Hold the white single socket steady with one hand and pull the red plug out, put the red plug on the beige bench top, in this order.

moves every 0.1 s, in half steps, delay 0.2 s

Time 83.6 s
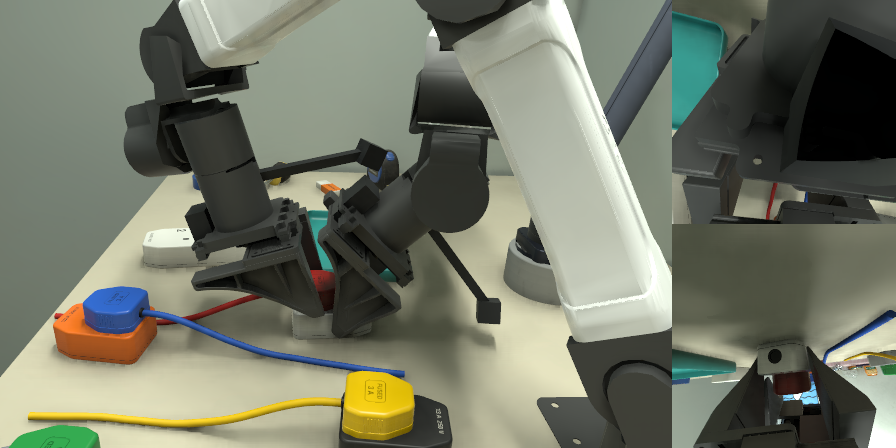C523 R498573362428569506497505400057 L495568362529596497504496400066

L496488504502502504460
L498488502502502504460
L498488502502502504490
L498488502502502504490
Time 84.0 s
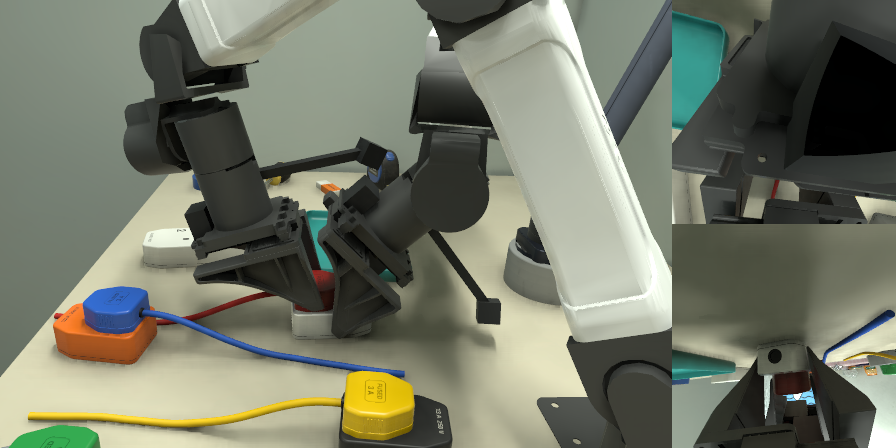C523 R500575362430571505499506400057 L494568363529596499505497400048

L498488502502502504490
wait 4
R523538512509496487500 L495482506506500505500
R548564521513494473500 L491476509508498505500
R569588531518494460500 L489466513511498507500
R590610545525492448500 L488454519515496510500
R615632556531490435500 L484442522519496512500
R642650569536490421500 L481430528523494512500
R668668582541490410500 L479416532527494515500
R695684597549490396500 L476400538532492519500
R720696609552492385500 L471376543540490524500
R741706621557492373500 L467352547547490527500
R745708624559492373500 L465348549547488529500
R741704623557494375500 L463352548547488529500
hold
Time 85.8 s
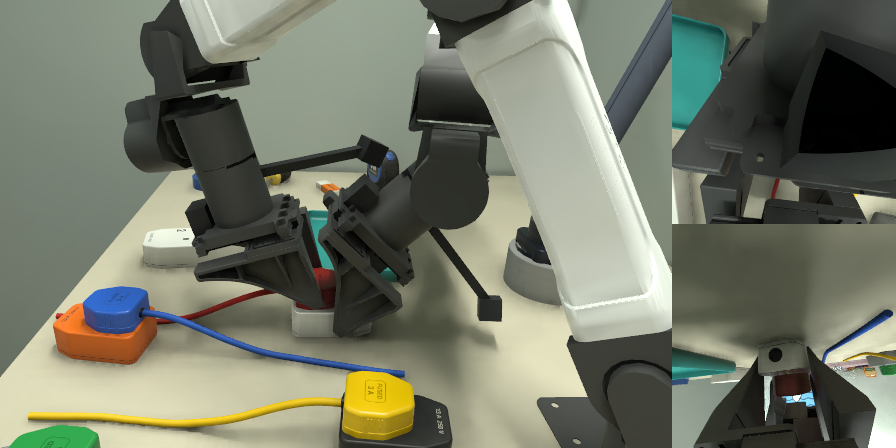C523 R502576363432573505500508400056 L494567363529596500504499400047

R735700619555496379500 L465360547545488529500
R714688607550496389500 L470384541538488524500
R695676595545494398500 L474408534530490519500
R690674592545494400500 L475412532528490519500
R692674592545494400500 L475412532
R692678592
hold
R695680595 L472408533530490519500
R709688602549494393500 L466388541538488526500
R725700614554494383500 L459364548545486531500
R745702622557496375500 L454350552549486533500
R760708631560498367500 L454340554553486536500
R762710632562498366500 L452344555
